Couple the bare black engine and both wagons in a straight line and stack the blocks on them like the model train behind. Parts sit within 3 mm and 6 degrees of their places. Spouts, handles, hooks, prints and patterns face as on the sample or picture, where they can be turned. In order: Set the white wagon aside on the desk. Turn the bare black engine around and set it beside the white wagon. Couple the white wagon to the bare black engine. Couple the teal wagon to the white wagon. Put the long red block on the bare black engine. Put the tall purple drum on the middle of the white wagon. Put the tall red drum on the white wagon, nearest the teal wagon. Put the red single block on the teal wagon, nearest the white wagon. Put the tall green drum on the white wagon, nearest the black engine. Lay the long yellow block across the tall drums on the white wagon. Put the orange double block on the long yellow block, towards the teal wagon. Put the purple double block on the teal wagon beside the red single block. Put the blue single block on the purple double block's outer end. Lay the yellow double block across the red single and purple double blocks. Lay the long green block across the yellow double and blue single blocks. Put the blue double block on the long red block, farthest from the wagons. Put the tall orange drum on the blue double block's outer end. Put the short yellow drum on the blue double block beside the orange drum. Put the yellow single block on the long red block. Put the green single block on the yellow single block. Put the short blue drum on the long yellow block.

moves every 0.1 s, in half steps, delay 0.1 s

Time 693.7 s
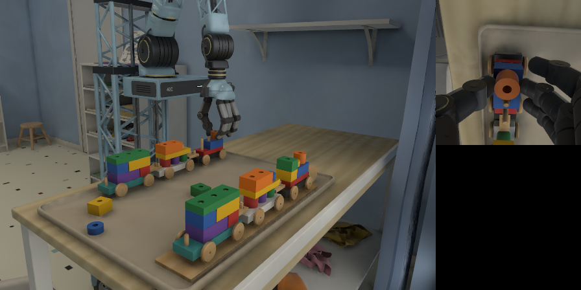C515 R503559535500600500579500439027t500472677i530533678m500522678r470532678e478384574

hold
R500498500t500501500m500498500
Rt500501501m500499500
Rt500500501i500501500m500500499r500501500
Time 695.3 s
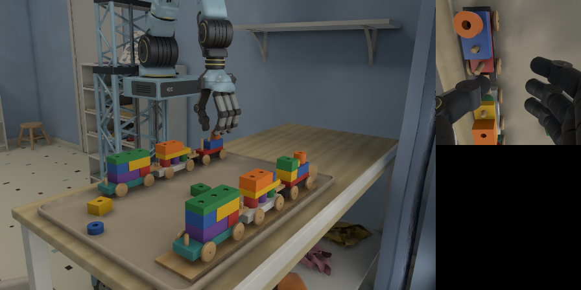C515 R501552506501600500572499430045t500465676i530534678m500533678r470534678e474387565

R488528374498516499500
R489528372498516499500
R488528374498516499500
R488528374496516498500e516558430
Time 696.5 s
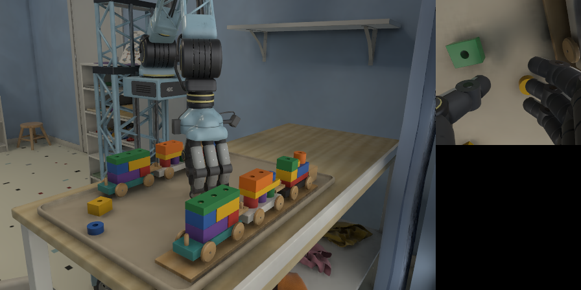C515 R493569429501600499545499411045t500465676i530532678m500533678r470533678e478429520

R498510455
R500504480
hold
hold
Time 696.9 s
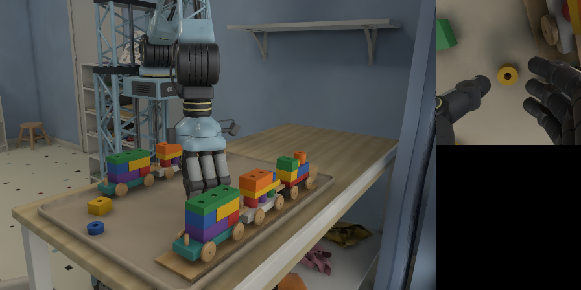C515 R493570423501600498545498411045t500465676i530532678m500533678r470533678e477434517

hold
R500514500498502499500
R500530500
R500540500
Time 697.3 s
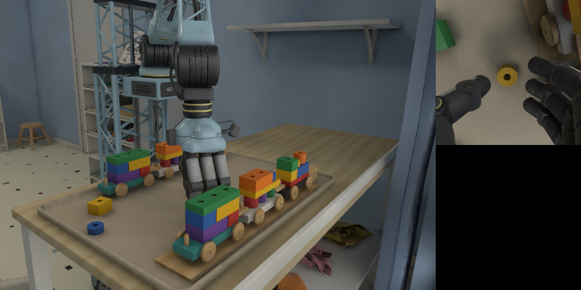C515 R493573423501600497544497410045t500465676i530532678m500533678r470533678e478435516

R500534500
R500520500
R500506500
hold
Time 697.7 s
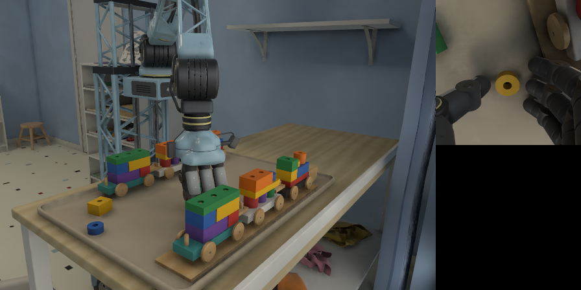C515 R493578423501600498544497410045t500465676i530532678m500533678r470533678e478437515

hold
Rt500509500m500488500
Rt500514499
hold
Rt500510499
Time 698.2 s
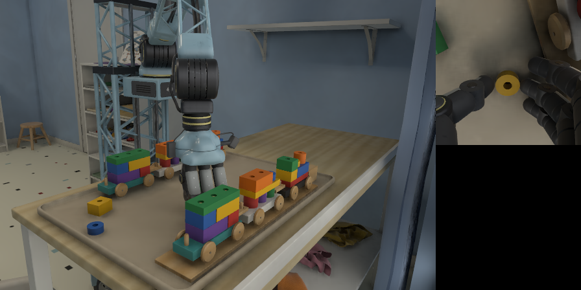C515 R493578423501600498544497410028t500473676i530532678m500524679r470533678e478437515

Rm500495499
Rm500491497
Rm500488496
Rm500485494
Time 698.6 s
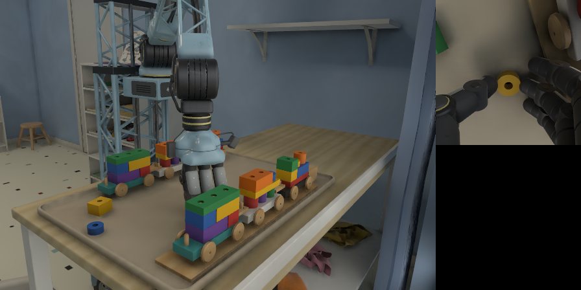C515 R493577423501600498544497410026t500474677i530532678m500523679r470533678e478437515

Rm500483494
Rm500483494
hold
hold
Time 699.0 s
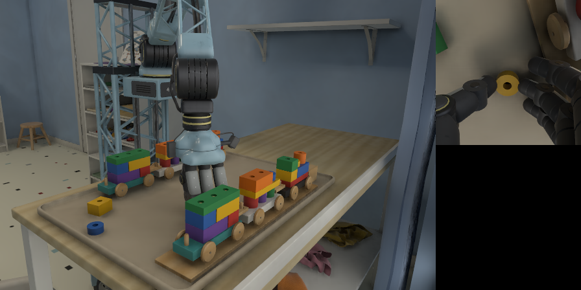C515 R493577423501600498544497410026t500473677i530532678m500522678r470533678e478437515

R501492503
R500480509
R502466534498498499500
R504460565497496501500
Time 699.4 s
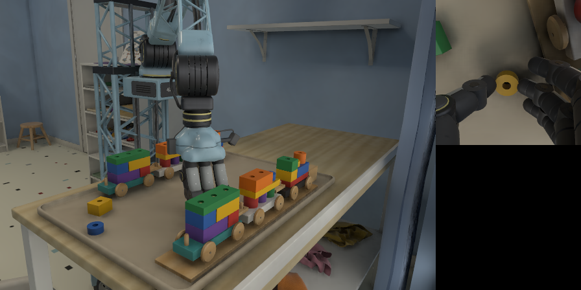C515 R493574426502600497545497411026t500472677i530532678m500521678r470533678e478433518

R504462598499490502500
R506466619502486501500
R507472628502484501500
R505474631502482501500
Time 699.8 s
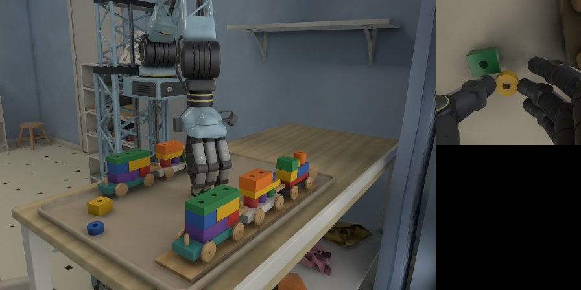C515 R494567449502600496552496415026t500472677i530532678m500521678r470533678e478415531

R507474632504482502500
R507474632504482502500
R508474630504482502500
R505474631502482501500
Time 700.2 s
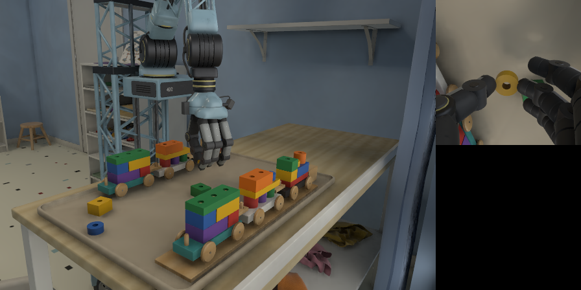C515 R495562476501600497563497422026t500472677i530532678m500521678r470533678e476400545

R505474631503482499500
R507474632504482500500
R508474630504482502500
R508474629502482501500
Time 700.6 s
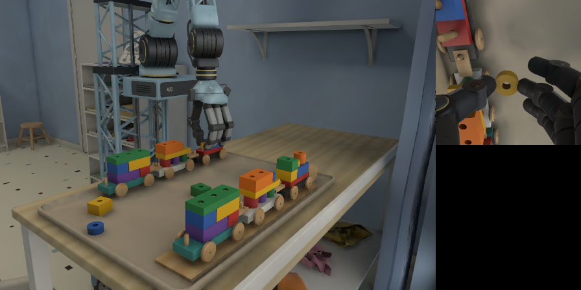C515 R496556503502600497573497431026t500472677i530532678m500521678r470533678e473389561

R507476621502486501500
R504478605502490501500
R504486574504494502500
R503492547
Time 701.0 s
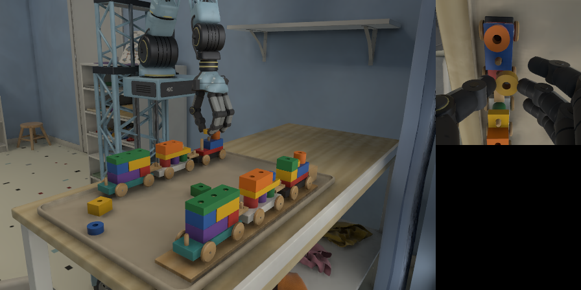C515 R497552525502600497578497437026t500472677i530532678m500521678r470533678e470381576

R502496521
hold
hold
hold
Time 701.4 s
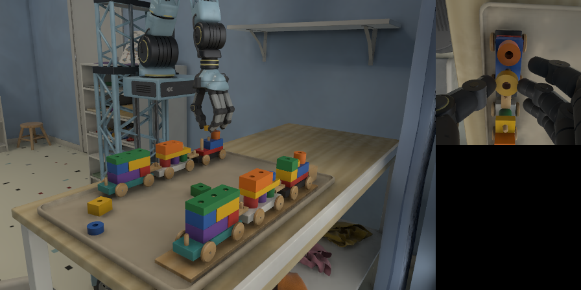C515 R497552528501600499578498438026t500472677i530532678m500521678r470533678e470381577

hold
hold
R503502499502498501500
R503506499503498503500
R503506499503500503500
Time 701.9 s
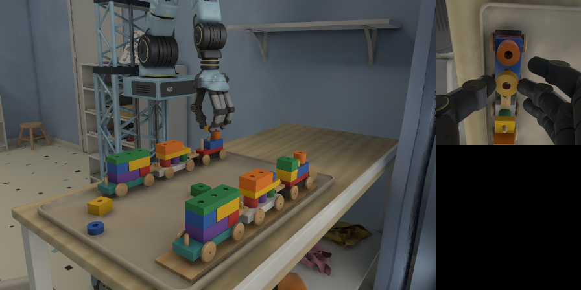C515 R498552528500600500579500438026t500472677i530532678m500521678r470533678e471381576

R503506499503500503500
hold
R501504498
R500508500
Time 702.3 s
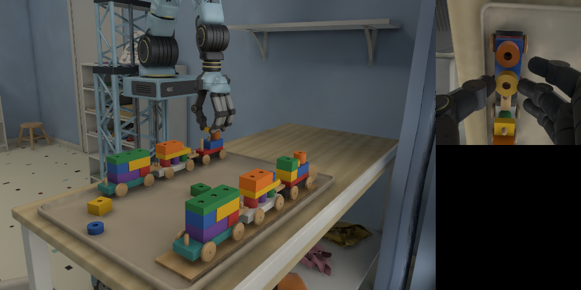C515 R498553527499600501579502438026t500472677i530532678m500521678r470533678e472382575

R500516500
R500522500
R500524500
R498524499
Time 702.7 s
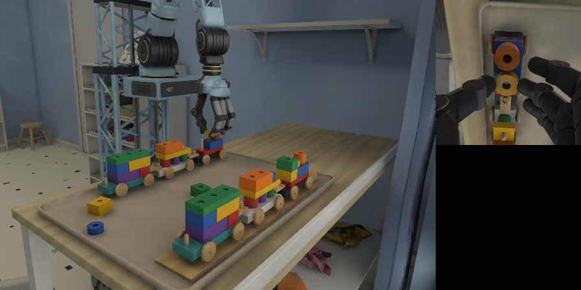C515 R498558527499600501579502438026t500472677i530532678m500521678r470533678e474384572

R500522500
R500514500
hold
hold
